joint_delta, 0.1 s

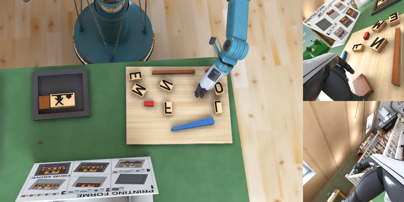R joints 68 3 -33 118 -1 -86 121, 550 -9 529, 64 77 1, 77 -64 1, 96, tips 15 -12 123, 21 106 124, 4 106 125. L joints -31 56 41 95 83 -60 -34, 338 571 55, 0 0 -100, -98 21 0, 45, tips 15 -6 124, 15 -88 126, 6 -44 74. Torso joints 351. Base. Camera 906 518 1492, -29 -7 -96, -42 91 6

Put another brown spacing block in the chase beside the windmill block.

Rt500500500 L501500499499501500497498t500497500i500502500m500500499 B500500500
